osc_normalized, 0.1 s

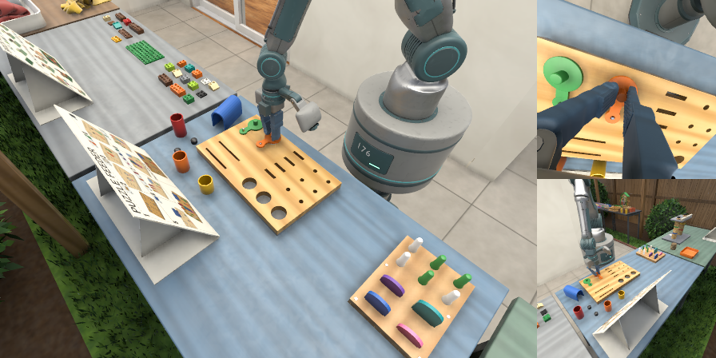R 362 -236 58, 1 8 -100, -2 100 8, 14. Base. Camera 853 294 729, -41 -47 -78, -76 65 1

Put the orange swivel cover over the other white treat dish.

[0.000, 0.000, -0.023, 0.000, 0.000, 0.000, 0.79, 0.000, 0.000, 0.000]
